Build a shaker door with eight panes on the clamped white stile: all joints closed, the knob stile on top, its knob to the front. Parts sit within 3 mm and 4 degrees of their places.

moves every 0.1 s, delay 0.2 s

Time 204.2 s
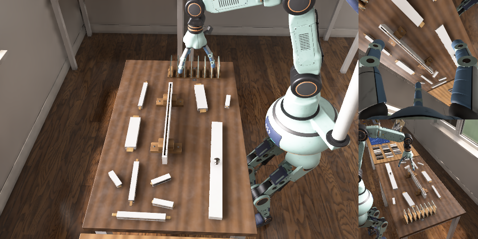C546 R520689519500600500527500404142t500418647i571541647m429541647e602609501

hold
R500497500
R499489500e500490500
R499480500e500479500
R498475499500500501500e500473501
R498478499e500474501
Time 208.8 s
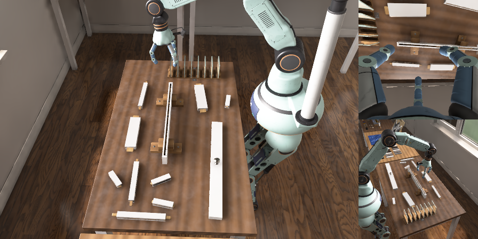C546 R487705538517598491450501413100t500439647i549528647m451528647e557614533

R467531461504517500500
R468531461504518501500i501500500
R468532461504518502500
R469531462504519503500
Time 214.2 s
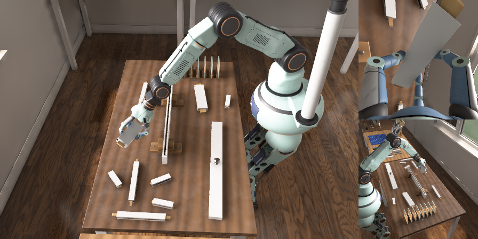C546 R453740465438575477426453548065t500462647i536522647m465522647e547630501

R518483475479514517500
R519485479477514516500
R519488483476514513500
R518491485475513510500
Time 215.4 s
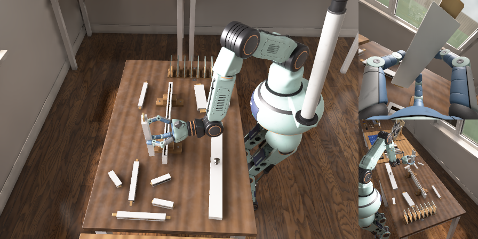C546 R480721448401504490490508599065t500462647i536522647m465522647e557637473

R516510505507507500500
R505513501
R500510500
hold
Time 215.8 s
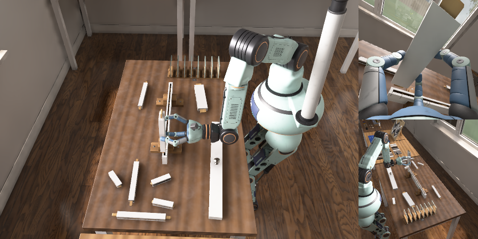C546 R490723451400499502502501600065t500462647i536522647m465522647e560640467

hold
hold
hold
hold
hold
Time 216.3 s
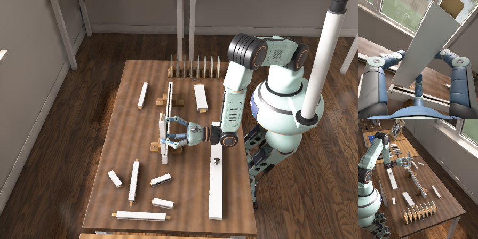C546 R490724451400499502502501600065t500462647i536522647m465522647e560641467

hold
R500502501500499500500
R501503502
R501504502500499499500
R501504502
R500505501
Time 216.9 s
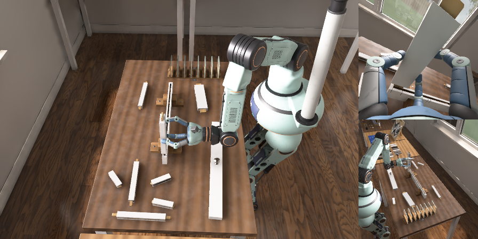C546 R490726451400500501501501600065t500462647i536522647m465522647e560641467

R500505500
R500505500
R500505500
R500506500
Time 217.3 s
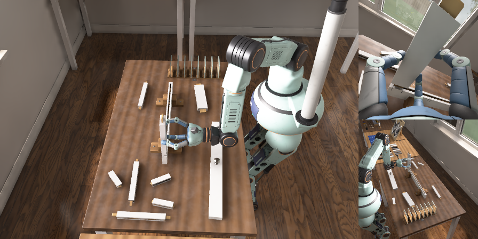C546 R490728451400500501501501600065t500462647i536522647m465522647e559643466

R500506500
R500506500
R500505500
R500505500
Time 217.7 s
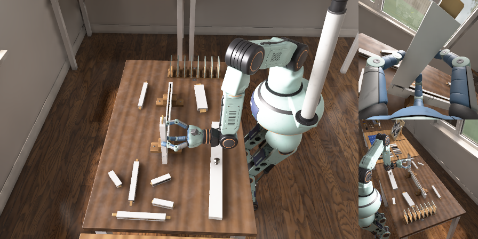C546 R490730451400500501501501600065t500462647i536522647m465522647e558646466

R500504500
hold
hold
Rt500478500i515508500m485508500
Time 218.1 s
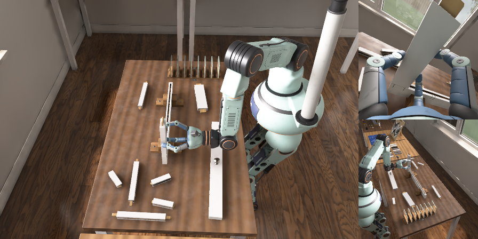C546 R490732451400500501501501600064t500462647i536521647m465522647e558647465

hold
R500501500t500479499i514509500m485509500
Rt500484498i511508499m486508499
Rt500495499i504503499m494503499
Rt500501500i501500499m499500499
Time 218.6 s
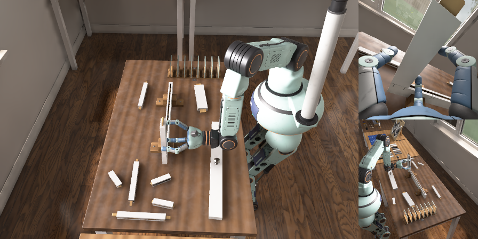C546 R490732451400500501501501600100t500440647i550529647m451530647e558647465

Rt500505501i499499500
Ri499499500m502498500
hold
hold
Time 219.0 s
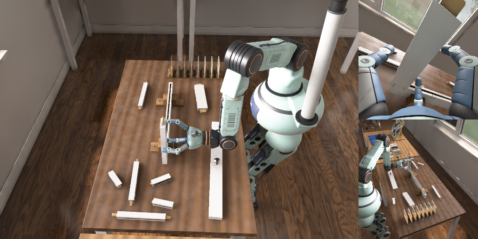C546 R490732451400500501501501600105t500439647i552531646m448531646e558647465

R506500501t500504500i494497500m505497500
R512500501t500510500i489493500m511494500
R518500500t500510500i489493500m510494500
R522500500500499500500t500508500i489493500m510494500
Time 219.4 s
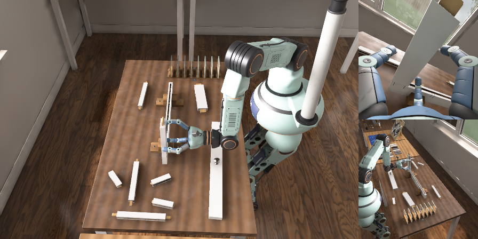C546 R493732452400500501501501600094t500444647i547528646m453527647e559647464

R520500503499498495500t500505500i490494500m510494500
R514500506498498489500t500504500i490494500m510494500
R512500511496497483500t500511500i490494500m510494500
R513501517495497477500t500512500i490494500m510494500
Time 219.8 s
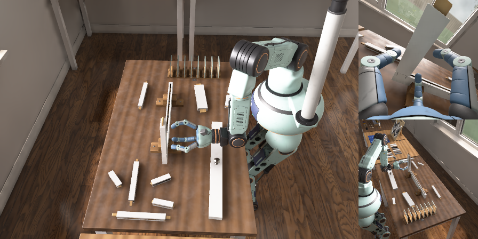C546 R501732453400508498498502600069t500453647i535520646m465520647e563642464

R513501525493498474500t500512500i490494500m511494500
R512502533492501473500t500513500i490494500m511494500
R511503540491504472500t500513500i491495500m510494500
R511503544491507473500t500513500i496498500m505497500
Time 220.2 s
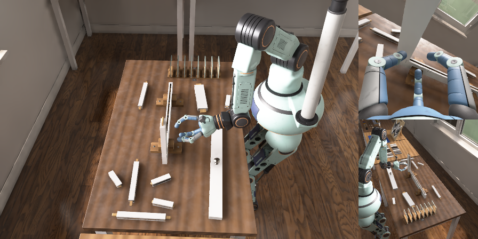C546 R507734466412548493500514599037t500470647i522512647m478512647e566622479

R512502549491510474500t500506500i496498500m504498500
R513502554490512475500t500502499m502499499
R513501556491513477500t500504498i493496498m507496498
R514501556492514478500t500501500i499500500m501500500
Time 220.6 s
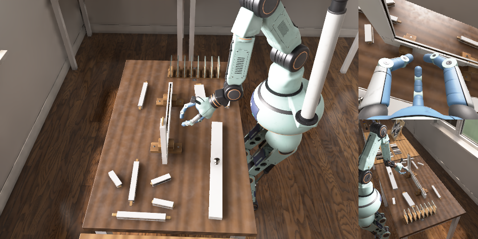C546 R513736485432573495519524595025t500479647i517510647m483510647e571607502

R515501556492515480500t500504499i497498498m503498498
R516500556493516483500t500500501i502501501m497501501
R516499552495515486500
R515499548496514488500
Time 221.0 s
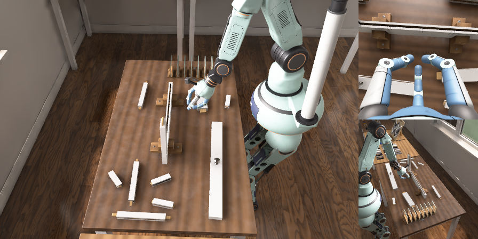C546 R520737509455590498546525585018t500482646i514508645m486508645e577600519

R514500542497512491500
R510501529499508494500
R504502514
R501503505500501500500
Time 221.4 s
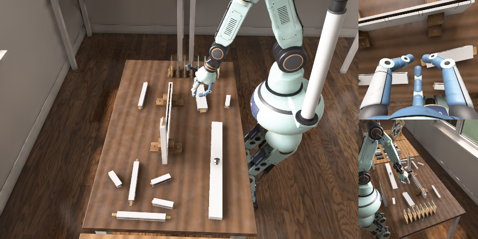C546 R526736527469595500563521574021t500481647i516509647m484509647e581598526

R500502501
hold
hold
R503500509500502499500
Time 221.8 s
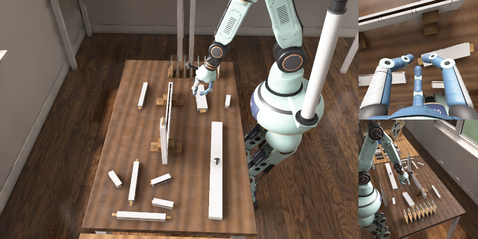C546 R526736527468595501564521574021t500481647i516509647m484509647e581598526

R507499518500505497500
R512499529500508495500
R517499542500512493500
R522498554500516492500
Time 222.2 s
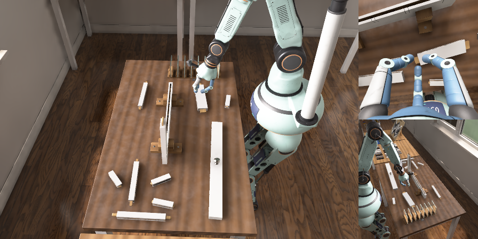C546 R529736534472596502569519569021t500481647i516509647m484509647e582597529

R525498559499518492500
R527498561499519492500
R527498560500519493500
R527498558500518494500
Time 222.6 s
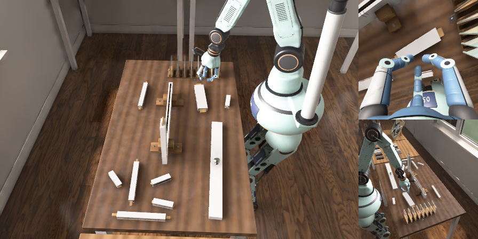C546 R539735558484599506587511549022t500481647i516509647m483509647e585597537

R527498556499518495500
R527499555499519495500
R527502553499519496500
R523506545498518496500
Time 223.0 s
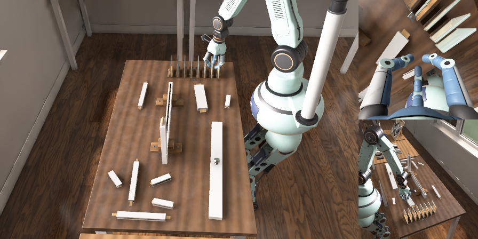C546 R551734585494600506598504520022t500481647i516509647m483509647e586598547

R519511537496517496500
R513514524496512497500
R506515511498506498500
R502510503
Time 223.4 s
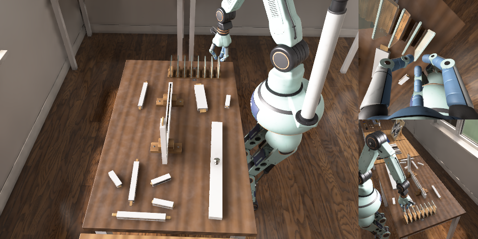C546 R558738598499600501600501500022t500481647i516509647m483509647e584603559

R500504500
R500501500500500500500
hold
R500500500
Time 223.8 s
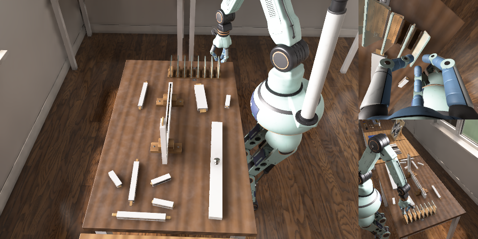C546 R559741599500600501600500498022t500481647i516509647m483509647e583605561

hold
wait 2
R500506498500500501500
R499511497
R499513498
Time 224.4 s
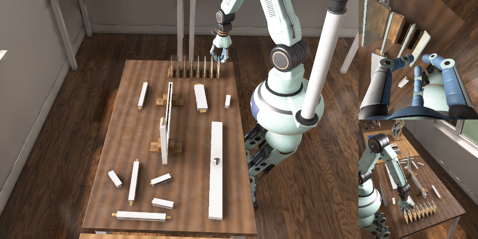C546 R559741599500600501600500498022t500481647i516509647m483509647e582605561

R499512500
R500510500
R500507500
hold
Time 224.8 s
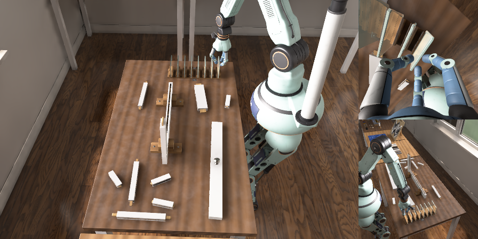C546 R558746598500600501600500498022t500481647i516509647m483509647e580608564

R500501500
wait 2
Rt500505500i496498500m505498500
hold
Rt500506500i495497500m505498500
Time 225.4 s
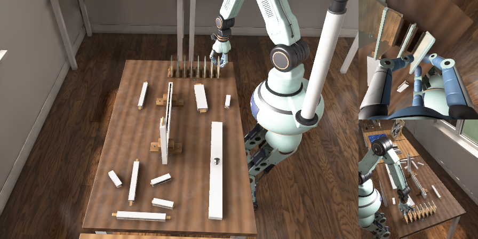C546 R558748598500600501600500498021t500481647i516509647m484509647e579608565

Rt500505500i495497500m505497500
Rt500505500i495497500m505497500
Rt500501500i497498500m505497500
Ri500500499m506496499
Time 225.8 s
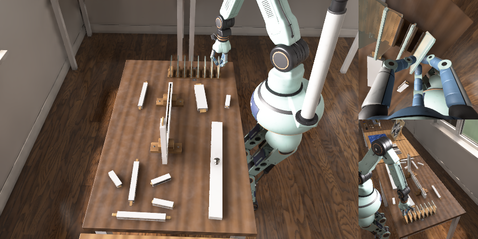C546 R558748598500600501600500498009t500487647i511506647m489507647e579608565

Rt500502499i498498499m504497499
Rt500512495i488492493m511493493
Rt500520489i477487485m521487484
Rt500526484i472483477m527483476
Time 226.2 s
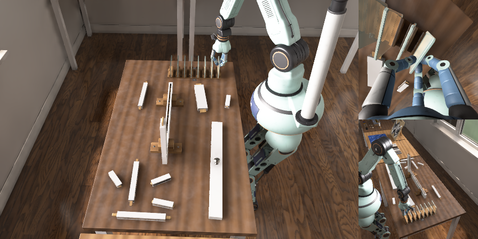C546 R558748598500600501600500498006t500487648i509506647m493505648e579608565

Ri475484478
Ri475484479
hold
Rm525483477
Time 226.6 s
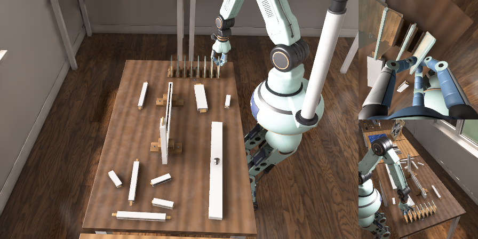C546 R558748598499600501600501498000t500490647i505505645m495505646e579608565

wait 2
R500490500
R500479500
R500472498499500500500i475484478m524482478
R500469496498498499500
R499463492496495497500
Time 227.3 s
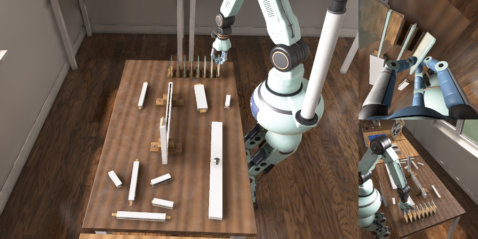C546 R558740598499600500600501498000t500490647i505505645m495505646e583604560

R497458485493491496500
R494454476491485496500
R490453469490480496500
R486458463489476496500
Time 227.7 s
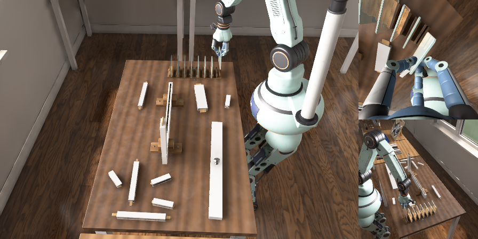C546 R558725593504600493600497508000t500490647i505505645m495505646e590597549

R483466458489473496500
R479474456489472498500
R476482455489471499500
R475488455489470500500
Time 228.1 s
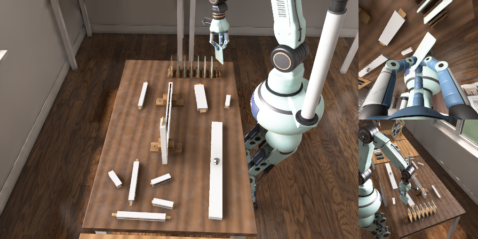C546 R552708576514597482589495545000t500490647i505505645m495504646e593594540

R473492455490470501500
R471496454491470503500
R471500454491470504500
R470502454492470505500
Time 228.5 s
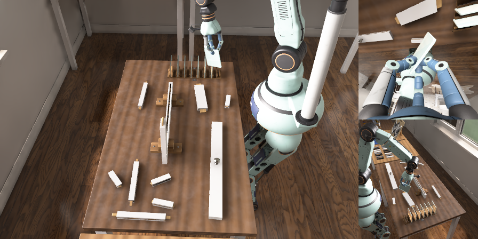C546 R540703554524594478557505582000t500490647i505505645m495504646e589595536

R469504453493470506500
R469506453493471506500m526484477
R469507453493471507500
R469508452494470509500
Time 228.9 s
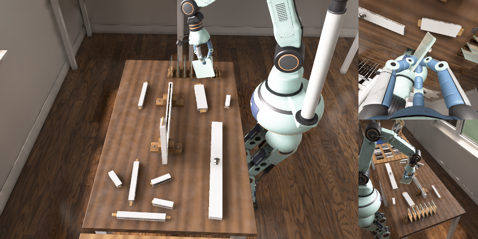C546 R529704537527594479520515597000t500490647i505505645m495504646e581598532

R470509453495471509500
R470510453495471509500
R470512453496471510500
R471513454497471511500
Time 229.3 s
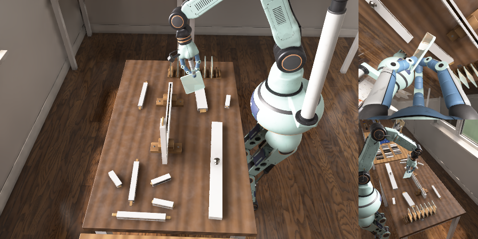C546 R517707516524596484475523594000t500490647i505505645m495505646e573602525

R471513454497471511500
R472514455497470511500
R473516457498470511500
R475517459499471511500
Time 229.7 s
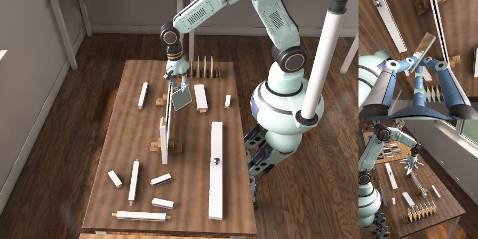C546 R504712497516598489434519573000t500490647i505505645m495505646e565607517

R477518462500471510500
R480519466501470509500
R483520471502471508500
R488519479503476506500
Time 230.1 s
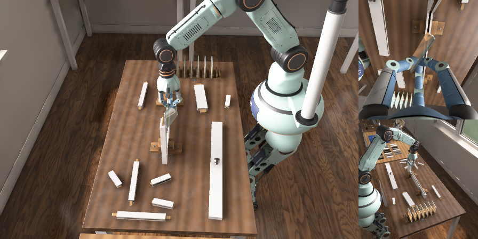C546 R493719480506600493407508536000t500490647i505505645m495505646e559614508

R493518487503480504500
R497517494501488502500
R499516498
R500510500500500500500
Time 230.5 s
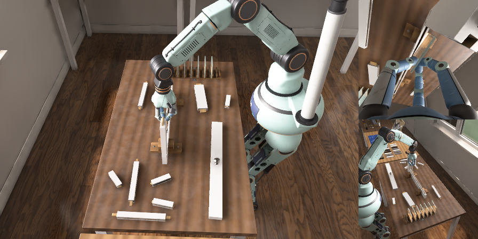C546 R489727472500600498400500503000t500490647i505505645m495505646e555619502

hold
hold
hold
hold
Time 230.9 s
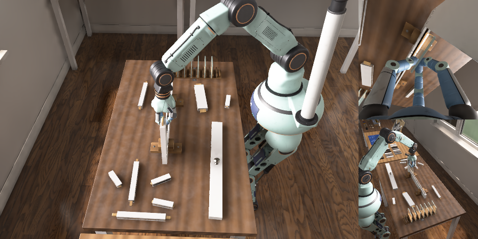C546 R489731472500600498400500502000t500490647i505505645m495505646e554621502

hold
R501501500498500500500
R501502500495500499500
R501503501494499499500
R500503501
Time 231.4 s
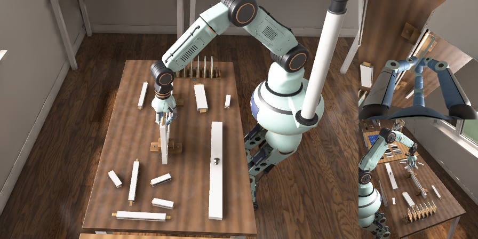C546 R489732472501600494400501502000t500490647i505505645m495505646e554620503

R500503500
R500504499
R500504498
R500502497
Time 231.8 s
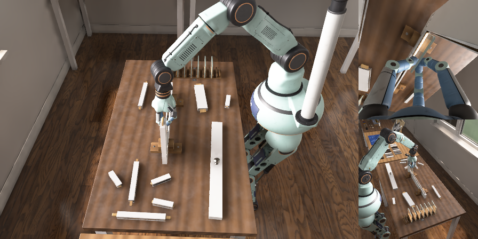C546 R489733472501600492400501501000t500490647i505505645m495505646e553621503

R500500496
R500499495
R500500496
R500502498
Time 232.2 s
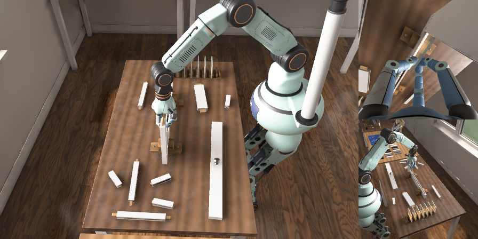C546 R489734470501600492400501501000t500490647i505505645m495505646e553621502

R500502500
hold
hold
R500500500
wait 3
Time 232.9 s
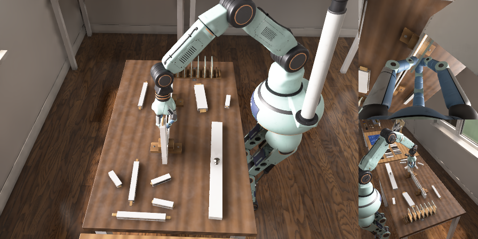C546 R489734470501600492400501501001t500489647i505505645m494505646e553622502

Rt500521487i478486483m522486482
R500501500t500509496i490494494m510494494
Rt500499500i501500500m499500500
R500502500t500497500i503501500m497501500
Rt500496500i505502500m495502500
Rt500487499i513506500m486506500
Rt500475499i525512501m475513500
Ri523512501m477512500
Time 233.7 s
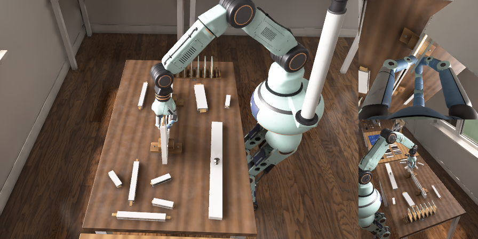C546 R489734469501600492400501501020t500479647i514509645m486509646e553622502

Rt500487500m485508500
hold
Ri502501500m499501500
hold
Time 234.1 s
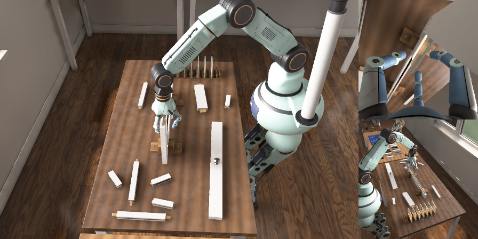C546 R489734470501600492400501501060t500462647i533519646m467519646e553622502

R500499500
hold
hold
R500497500
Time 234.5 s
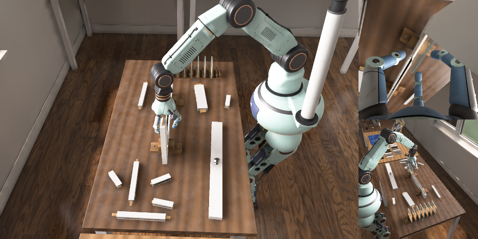C546 R489734470501600492400501501060t500461647i533519646m467519646e553622502

R500493500
R500486500
R500481501
R496479509500498498500
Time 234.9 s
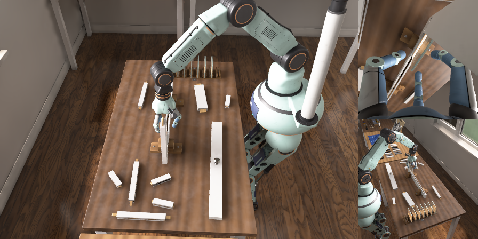C546 R489731469501600492400501501060t500461647i533519646m467519646e554620503

R491481520501495496500
R485491535501496495500
R480502547502498495500
R477511553502500497500
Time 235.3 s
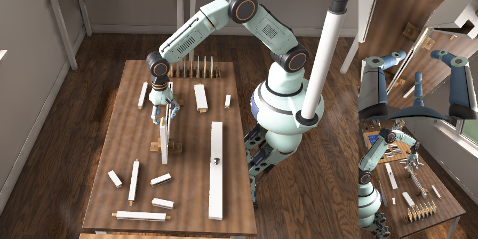C546 R485723478506600493400505497060t500461647i533519646m467519646e553620507

R476515554502502498500
R476516553503503499500
R477518553503503500500
R478519552502503502500
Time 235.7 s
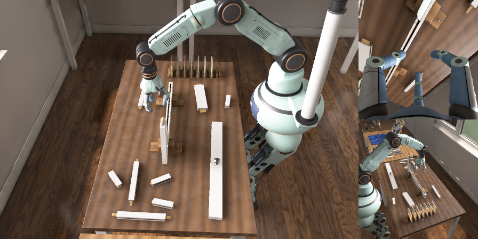C546 R475729501510599496400510499060t500461647i533519646m467519646e544628516

R478520553502503503500
R478520552502503503500
R478521551502503503500
R479523550502503504500
